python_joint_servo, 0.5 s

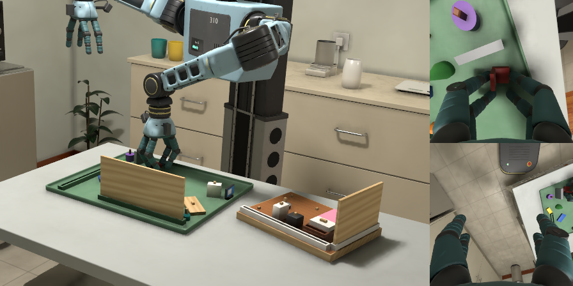R joints 119 51 -99 107 -69 98 146, 432 -197 294, 0 0 -100, 0 100 0, 112, tips 19 -66 131, 19 66 131, -19 66 131, -19 -66 131. L joints 94 42 -119 117 -101 67 -106, 383 148 22, 0 4 -100, -100 6 0, 25, tips 19 19 131, 19 -22 131, -19 -17 131, -19 16 131. Torso joints 706. Base. Camera 1240 1401 577, -61 -73 -31, -78 63 6
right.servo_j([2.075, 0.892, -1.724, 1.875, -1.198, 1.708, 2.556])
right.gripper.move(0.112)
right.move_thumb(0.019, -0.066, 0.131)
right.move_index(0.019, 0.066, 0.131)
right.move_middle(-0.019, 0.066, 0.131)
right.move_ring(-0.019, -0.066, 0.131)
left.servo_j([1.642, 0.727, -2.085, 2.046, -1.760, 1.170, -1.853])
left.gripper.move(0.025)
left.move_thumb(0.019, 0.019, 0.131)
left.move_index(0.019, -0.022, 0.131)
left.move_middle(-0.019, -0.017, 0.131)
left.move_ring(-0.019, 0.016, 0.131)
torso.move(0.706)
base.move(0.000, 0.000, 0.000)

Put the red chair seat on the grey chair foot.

right.servo_j([2.076, 0.892, -1.723, 1.876, -1.197, 1.708, 2.556])
left.servo_j([1.654, 0.733, -2.080, 2.055, -1.748, 1.185, -1.851])
left.gripper.move(0.008)
left.move_thumb(0.019, 0.011, 0.129)
left.move_index(0.019, -0.009, 0.128)
left.move_middle(-0.019, -0.006, 0.127)
left.move_ring(-0.019, 0.007, 0.128)
